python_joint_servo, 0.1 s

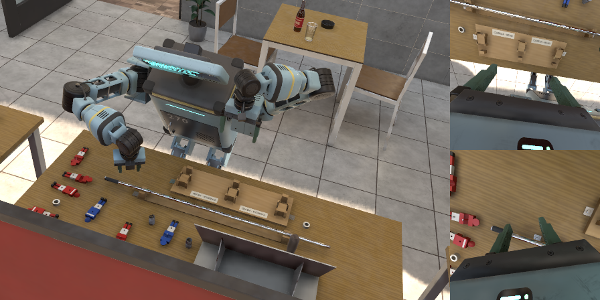R joints 131 22 -97 96 -67 102 -139, 445 -103 85, -29 -19 -94, -55 84 0, 56. L joints 24 132 44 115 -38 96 -132, 337 271 320, 0 0 -100, 0 -100 0, 110. Torso joints 357. Base. Camera 1536 528 1274, -74 -18 -65, -33 94 12
right.servo_j([2.294, 0.387, -1.689, 1.677, -1.176, 1.773, -2.430])
right.gripper.move(0.056)
left.servo_j([0.418, 2.311, 0.774, 2.014, -0.655, 1.671, -2.299])
left.gripper.move(0.110)
torso.move(0.357)
base.move(0.000, 0.000, 0.000)

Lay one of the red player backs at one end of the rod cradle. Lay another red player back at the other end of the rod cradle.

right.servo_j([2.294, 0.389, -1.688, 1.678, -1.176, 1.773, -2.431])
left.servo_j([0.417, 2.313, 0.775, 2.013, -0.654, 1.671, -2.298])
base.move(0.016, -0.009, -0.089)
